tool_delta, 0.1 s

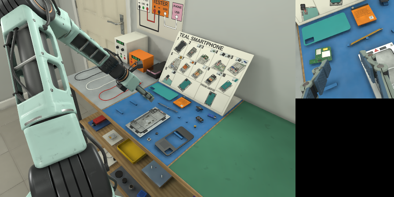R -10 567 790, 50 78 37, 60 0 -80, 66. Base. Camera 647, 0 60 80, 100 0 0

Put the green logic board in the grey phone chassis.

R515461523498502505500 B500500500
